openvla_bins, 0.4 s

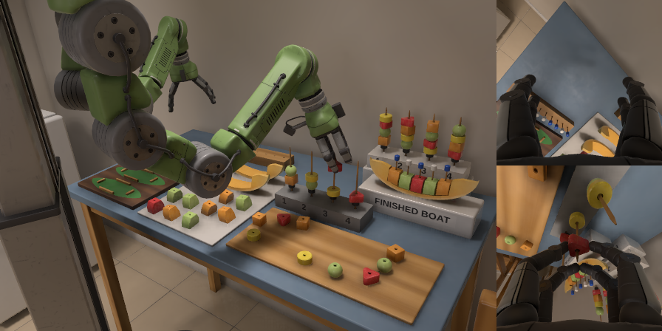R 220 -11 998, 46 82 34, 12 -44 89, 25, tips 19 -20 146, 18 21 146, -18 7 142, -18 -7 142. L -195 -219 1455, 16 80 58, 98 -19 -1, 126, tips 18 74 147, 18 -74 147, -18 -74 147, -18 74 147. Base. Camera 583, -8 -90 -43

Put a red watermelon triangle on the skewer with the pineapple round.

128 158 142 128 128 128 21 128 128 128 128 128 128 128 128 128 128 128 128 128 128 128 128 128 128 255 128 128 128 128 128 128 128 128 128 128 128 128 128 128 128
